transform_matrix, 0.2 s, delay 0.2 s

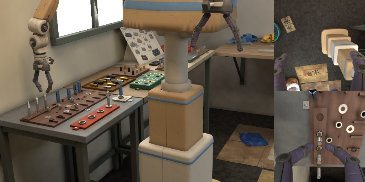R 157 -632 104, 1 0 -100, -8 100 0, 24, tips 0 -21 146, 0 20 146. L 294 284 415, 0 0 -100, 0 -100 0, 126, tips 0 75 146, 0 -74 147. Base. Camera 1383 713 641, -79 -53 -30, -54 84 -3
right matrix: -0.997 -0.078 0.005 0.157 -0.078 0.997 -0.001 -0.632 -0.005 -0.001 -1.000 0.104; gripper: 0.024; thumb: 0.000 -0.021 0.146; index: 0.000 0.020 0.146
left matrix: 1.000 0.001 -0.002 0.294 0.001 -1.000 0.000 0.284 -0.002 0.000 -1.000 0.415; gripper: 0.126; thumb: 0.000 0.075 0.146; index: 0.000 -0.074 0.147
base: 0.000 0.000 0.000

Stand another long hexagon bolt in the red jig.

right matrix: -0.997 -0.078 0.003 0.158 -0.078 0.997 0.001 -0.632 -0.003 0.001 -1.000 0.081
left matrix: 1.000 0.001 -0.001 0.294 0.001 -1.000 -0.001 0.284 -0.001 0.001 -1.000 0.415
